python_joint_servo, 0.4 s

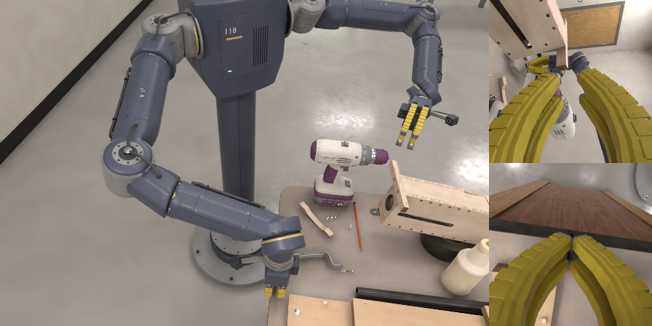R joints 80 32 -99 81 111 -91 19, 661 -215 13, -1 -1 -100, -85 53 0, 0. L joints 59 76 -82 118 -143 -22 -45, 550 253 239, 55 -84 -2, 1 -2 100, 17. Camera 989 -453 852, -64 31 -70, 45 89 -1
right.servo_j([1.404, 0.557, -1.727, 1.408, 1.932, -1.581, 0.337])
right.gripper.move(0.000)
left.servo_j([1.033, 1.320, -1.431, 2.066, -2.497, -0.379, -0.791])
left.gripper.move(0.017)

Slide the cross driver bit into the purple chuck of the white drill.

right.servo_j([1.383, 0.563, -1.718, 1.404, 1.911, -1.552, 0.323])
left.servo_j([1.033, 1.320, -1.431, 2.065, -2.497, -0.378, -0.791])
